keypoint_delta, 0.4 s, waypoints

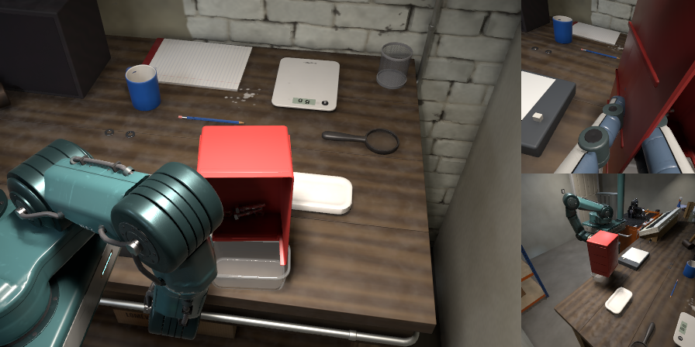R -119 714 587, 1 23 97, 98 -22 4, 0, tips 0 9 125, 10 22 132, -10 17 132. Camera 897, -1 72 69, 100 1 0

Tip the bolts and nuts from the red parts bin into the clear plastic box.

R499517486503468507503468505t500541459i500449479m500453478
